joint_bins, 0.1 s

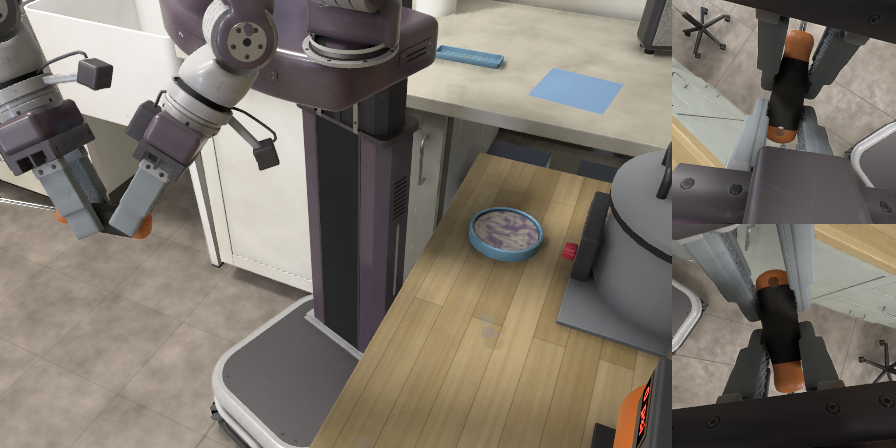R joints -34 43 13 75 41 40 46, 460 190 1090, -3 49 -87, 68 65 34, 30. L joints 18 14 22 134 -44 -32 -22, 429 220 1095, 61 -20 -77, -65 -68 -34, 30. Torso joints 843. Camera 636 744 1501, -54 -55 -63, -71 71 -2

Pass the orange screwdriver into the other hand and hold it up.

128 128 128 128 128 128 128 55 127 128 128 128 129 129 127 55 128
